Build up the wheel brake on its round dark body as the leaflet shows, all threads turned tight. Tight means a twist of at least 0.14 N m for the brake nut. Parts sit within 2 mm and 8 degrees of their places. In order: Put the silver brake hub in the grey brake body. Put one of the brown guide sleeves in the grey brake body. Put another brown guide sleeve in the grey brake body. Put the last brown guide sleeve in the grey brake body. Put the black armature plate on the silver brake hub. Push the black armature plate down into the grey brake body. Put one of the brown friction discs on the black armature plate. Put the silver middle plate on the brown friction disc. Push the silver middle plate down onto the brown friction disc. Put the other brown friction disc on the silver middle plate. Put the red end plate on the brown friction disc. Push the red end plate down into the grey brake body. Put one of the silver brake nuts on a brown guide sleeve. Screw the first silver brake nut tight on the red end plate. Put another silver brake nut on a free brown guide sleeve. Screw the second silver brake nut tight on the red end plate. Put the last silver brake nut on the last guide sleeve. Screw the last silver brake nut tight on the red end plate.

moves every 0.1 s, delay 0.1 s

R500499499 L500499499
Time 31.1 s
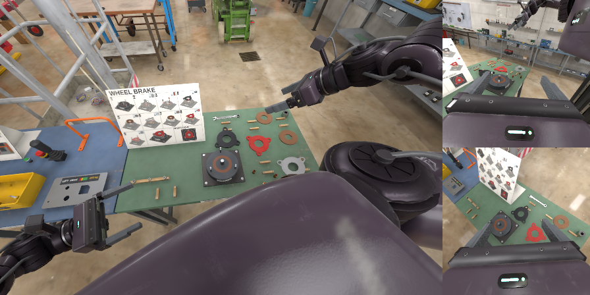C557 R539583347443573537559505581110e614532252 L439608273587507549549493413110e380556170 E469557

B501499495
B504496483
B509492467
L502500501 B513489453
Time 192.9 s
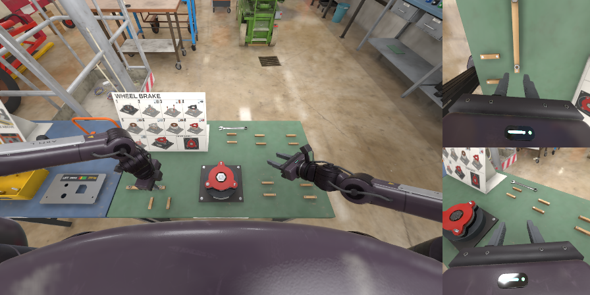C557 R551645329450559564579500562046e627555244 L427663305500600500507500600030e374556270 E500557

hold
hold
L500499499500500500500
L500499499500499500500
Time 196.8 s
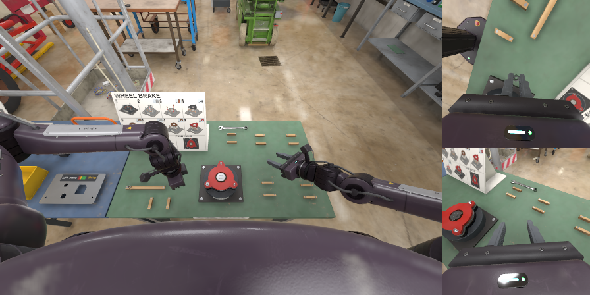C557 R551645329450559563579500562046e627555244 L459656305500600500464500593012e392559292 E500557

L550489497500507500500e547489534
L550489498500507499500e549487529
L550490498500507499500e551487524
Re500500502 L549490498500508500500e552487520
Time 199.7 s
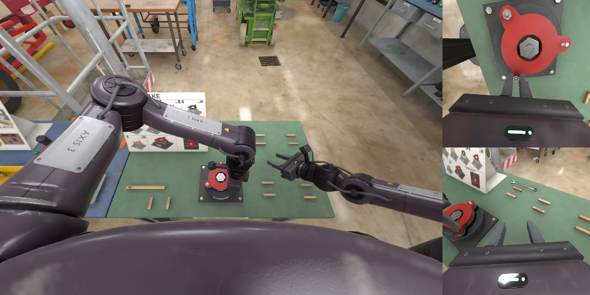C557 R550645329450559563579500562046e627555244 L509658304500600500531500595012e444556310 E500557

L499500498500551500500e510481500
L499500498500552500500
L499500497500552500500
L499500497500552500500
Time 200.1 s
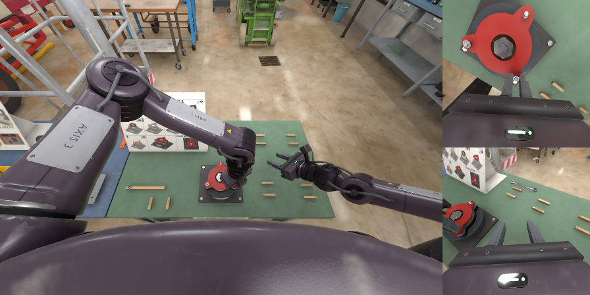C557 R550645329450559563579500562046e626555244 L509658304500600500589500546012e447548310 E500557

L498500497500552500500e512483497
L498500497500551500500
L498500497500551500500e509489497
L498500497500552500500e508494497
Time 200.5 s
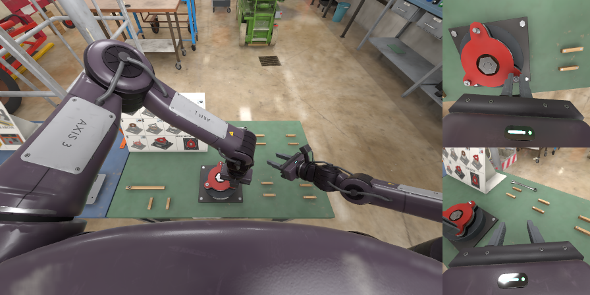C557 R550645328450559563579500562046e626555244 L509658304500600501595500470012e452540308 E500557

L497500497500552501500e504499499
L497500497500552501500e502501500
L497500498500551501500e502501500
L497500498500551501500e501502500
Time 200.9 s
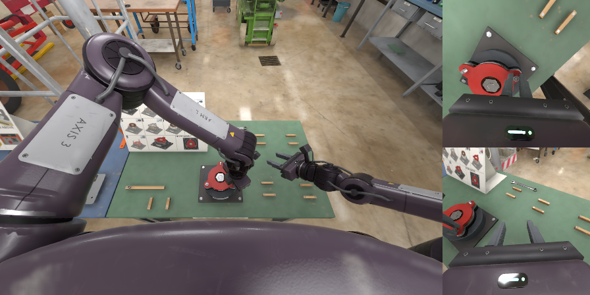C557 R550645328450559563579500562046e626555244 L509658304500600501537501407012e453538308 E500557

L497500498500552501500e501501500
L497500498500552501500e501501500
L497500498500551501500e499504501
L497500499500551501500e501501500
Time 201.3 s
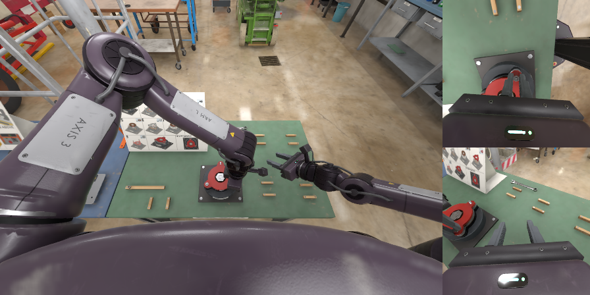C557 R550645329450559563579500562046e626555244 L509658304500600501469501405012e453538308 E500557

L497500499500552501500e501499500
L497500499500552501500e501501500
L497499499500551501500e503497499
L497499500500548501510
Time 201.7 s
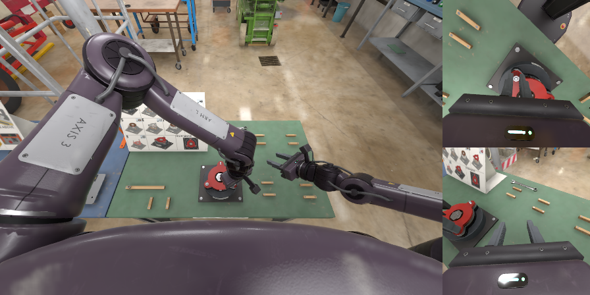C557 R550645329450559563579500562046e626555244 L509658304500600500411501455012e453538308 E500557

L497499500500531501508
L498499500500512500500
L498499500500503500500
hold
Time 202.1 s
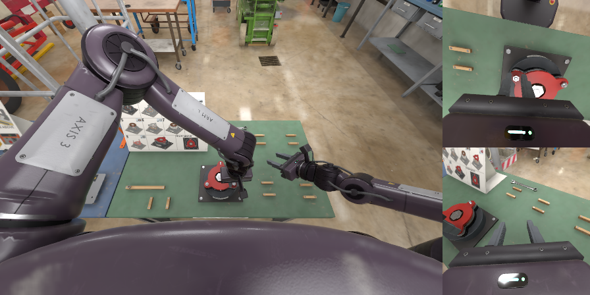C557 R550645329450559564579500562046e626555244 L509658304500600500400500492022e455535307 E500557

hold
hold
hold
hold
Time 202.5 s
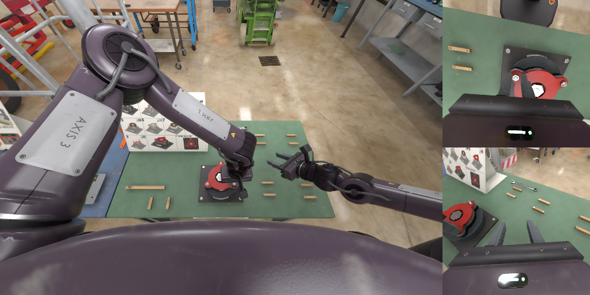C557 R550645329450559563579500562046e626555244 L509658304500600500400500492020e456535307 E500557

hold
L498500499500478500500
L499500499500455500500
L499500499500448500500
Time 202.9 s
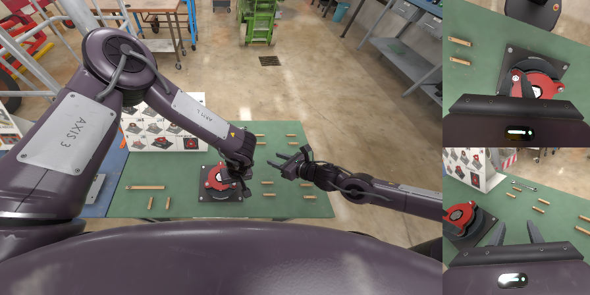C557 R550645329450559563579500562046e626555244 L509658304500600500405500469020e454536307 E500557

L499499499501448500500
L499499499501447500500
L499499499500447500500
L499500499500448500500
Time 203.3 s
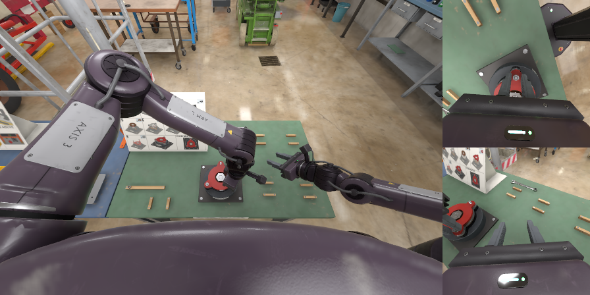C557 R550645329450559563579500562046e626555244 L509658304500600500456500410020e449545309 E500557

L499500499500448500500
L499500499500448500500
L499499499500448500500
L499499498500447500500
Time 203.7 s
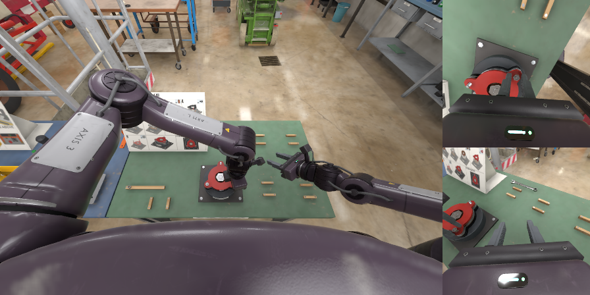C557 R550645329450559563579500562046e626555244 L509658304500600500533500406020e445553310 E500557

L499500499501447500500
L499500499501448500500e495513499
L499499499500448500500
L499499499500448500500e501504499
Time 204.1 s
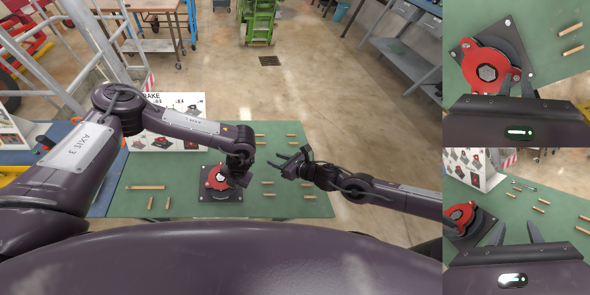C557 R550645329450559563579500562046e626555244 L509657304500600500591500458020e441560310 E500557

L499500499500447500500e502499500
L499500499500447500500e503498500
L499499498500448500500e501501500
L499499499500448500500e502499500
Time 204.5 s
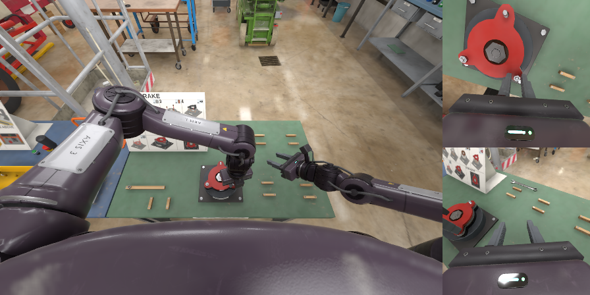C557 R550645329450559564579500562046e626555244 L509658304500600500593500537020e441561309 E500557

L499500499500447500500e501501500
L500499499501447500500e502499500
L499499499500447500500e501501500
L499499499500448500500e501500500
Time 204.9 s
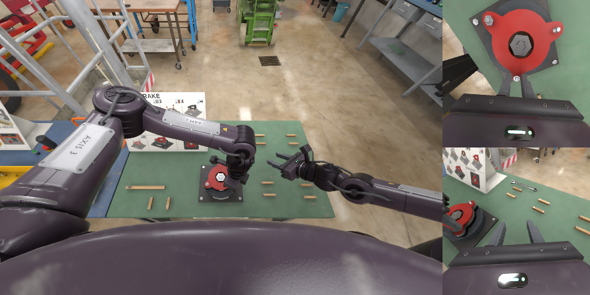C557 R550645329450559564579500562046e626555244 L509658304500600500538500592020e441561309 E500557

L499500499500448500500e500501500
L499499499500448500500e501499500
L499499499500451500480
L499499499500468500500
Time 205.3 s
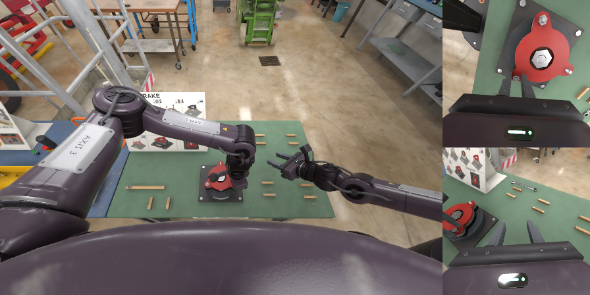C557 R550645329450559564579500562046e626555244 L509658304500600500462500592020e441561309 E500557

L498500499500487500500
hold
L499499498500499500500
L499499499
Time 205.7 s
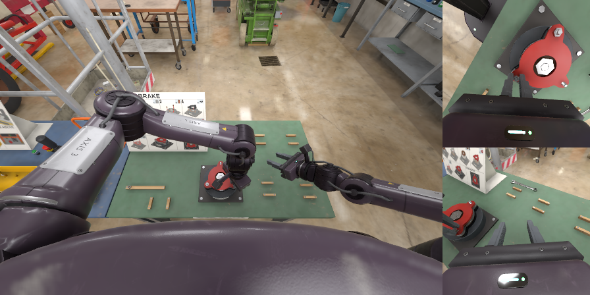C557 R550645329450559563579500562046e626555244 L509658304500600500444500583012e440563309 E500557

Le502495501
hold
hold
hold
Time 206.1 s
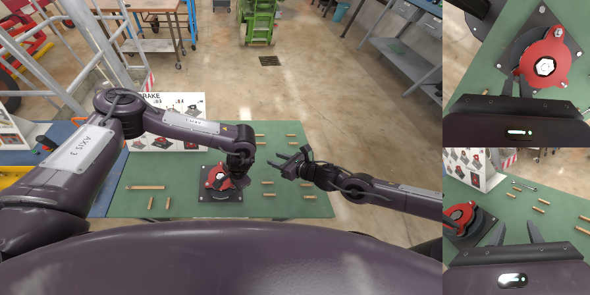C557 R550645329450559563579500562046e626555244 L509658304500600500443500582012e441562309 E500557

L499499499501522500500
L499500499501545500500
L499500499500552500500
L499500499500552500500e508484501
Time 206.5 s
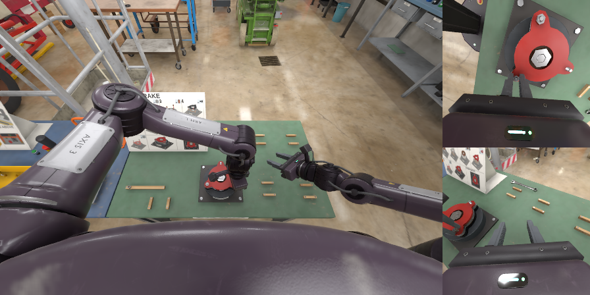C557 R550645329450559564579500562046e627555244 L509658304500600500483500598012e442560310 E500557

L499500499500553500500
L499499498500553500500
L499499498500552500500e510482501
L499499498500552500500
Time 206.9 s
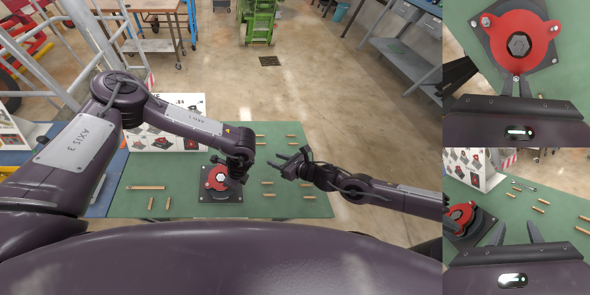C557 R550646329450559563579500562046e626555244 L509658304500600500559500581012e445553310 E500557

L499499498500553500500
L499500498500553500500e511482498
L499500497500552500500
L498500497500552500500
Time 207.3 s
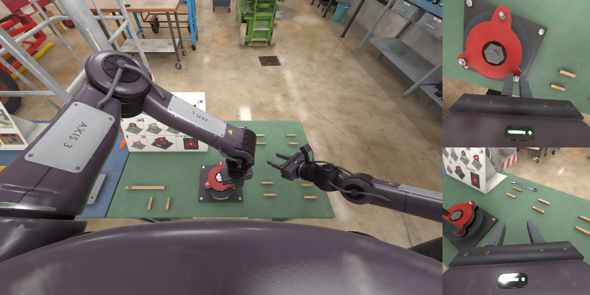C557 R550645329450559564579500562046e626555244 L509658304500600500599500514012e449545309 E500557

L498500497500553500500
L498500497500553500500e509492497
L498500497500553500500e503498499
L497499498500553501500e501501500
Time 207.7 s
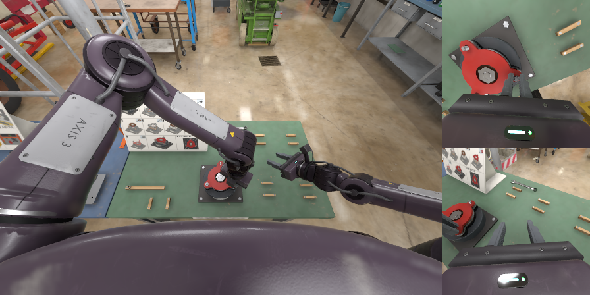C557 R550645328450559563579500562046e626555244 L509658304500600501579500439012e453538308 E500557

L497499498500552501500e501502500
L497499498500552501500e501501500
L497499498500552501500e501501500
L497500498500553501500e502501500
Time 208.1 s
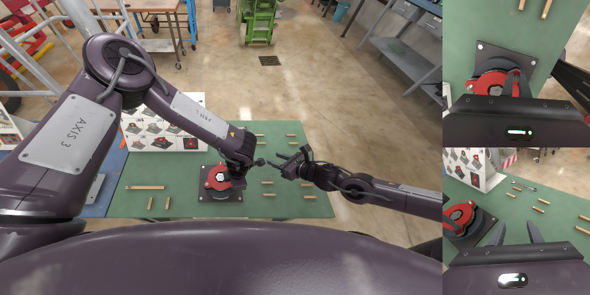C557 R550645328450559563579500562046e626555243 L509658304500600501501501400012e453538308 E500557

L497500498500553501500e502502500
L497500499500552501500e501501500
L497500499499552501500e501501500
L497500499500552501500e499503501
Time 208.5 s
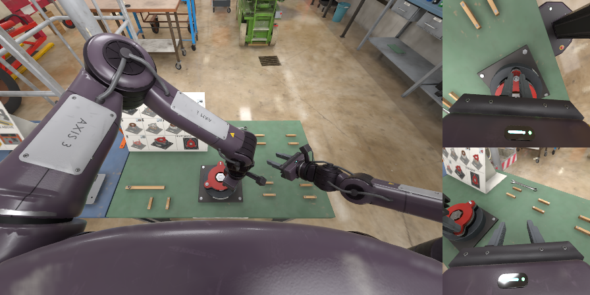C557 R550645329450559563579500562046e626555244 L509658304500600500429500430012e453538308 E500557

L497500499500552500500
L497499499500549500510
L497499499500532501508
L498499500500513501500
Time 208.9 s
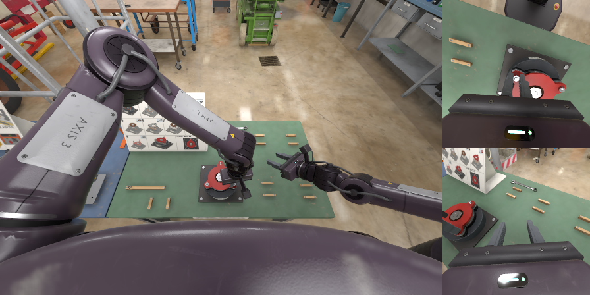C557 R550645329450559563579500562046e626555244 L509658303501600500401501486012e455536307 E500557

hold
hold
hold
hold
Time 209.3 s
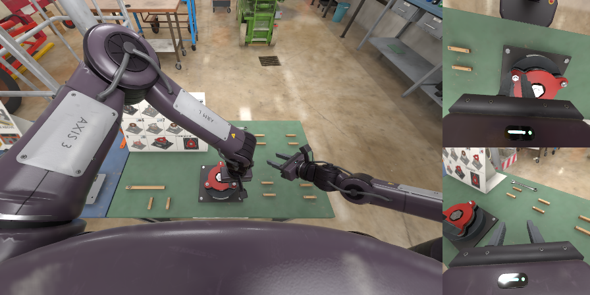C557 R550645329450559563579500562046e626555244 L509658304500600500400500492020e456535307 E500557

L500500498
hold
hold
hold
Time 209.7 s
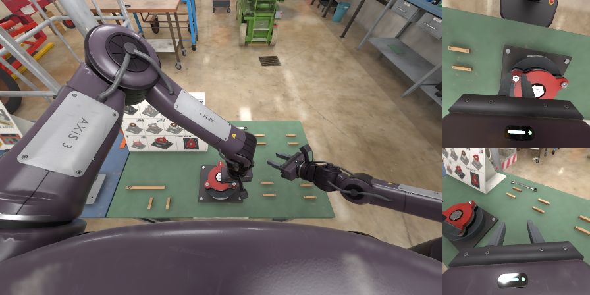C557 R550645329450559563579500562046e626555244 L509658304500600500400500492020e456535307 E500557

L498499499501478500500
L499499499501456500500
L499500499500448499500
L499500500500447499500
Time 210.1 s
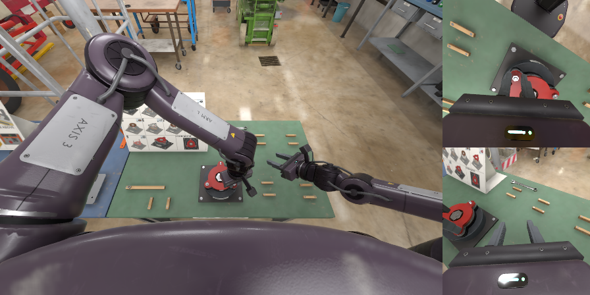C557 R550645329450559563579500562046e626555244 L509658304500600500413500451020e454538308 E500557

L498499500500447500500
L499499499500448500500
L500500498500448500500
L499500499500447500500
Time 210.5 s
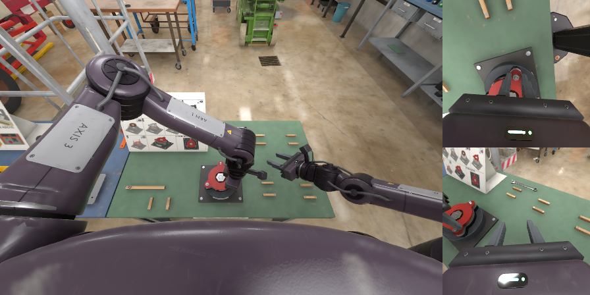C557 R550645329450559563579500562046e626555244 L509658304500600500474500403020e448546310 E500557

L499499499500448500500
L499499499500448500500
L499500499500447500500
L499500499501447500500
